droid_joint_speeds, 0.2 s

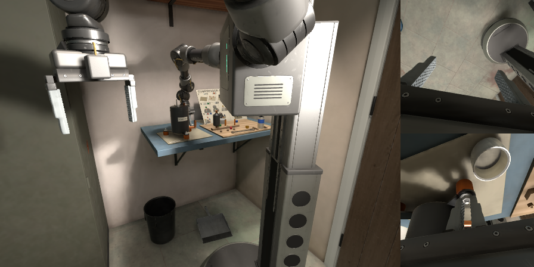R joints 106 43 138 83 47 41 33, 306 -599 54, -19 42 -89, -92 -40 1, 13. L joints 135 44 -126 133 -67 22 -53, 402 300 283, 0 -1 -100, -73 -69 0, 110. Torso joints 796. Base. Camera 206 650 356, 2 -96 -28, -100 -1 -3

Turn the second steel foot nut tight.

[0.45, 0.48, 0.08, 0.30, -0.20, -0.34, 1.01, 1.00, 0.00, 0.00, 0.00, 0.00, 0.00, 0.00, 0.00, 0.00, 0.000, 0.000, 0.000, 0.00]
